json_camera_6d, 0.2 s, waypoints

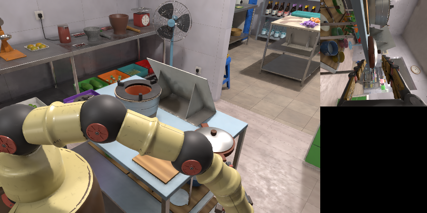R 266 269 1006, -11 -56 82, 3 -83 -56, 55. Base. Camera 1569, 1 -85 -52
{"arm": {"position": [0.266, 0.269, 1.006], "rotation": [-0.994, 0.040, -0.106, 0.026, -0.828, -0.560], "gripper": 0.055}, "base": [0.000, 0.000, 0.000]}

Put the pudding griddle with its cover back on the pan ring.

{"arm": {"position": [0.267, 0.255, 1.028], "rotation": [-0.993, 0.041, -0.106, 0.026, -0.828, -0.560], "gripper": 0.055}, "base": [0.000, 0.000, 0.000]}
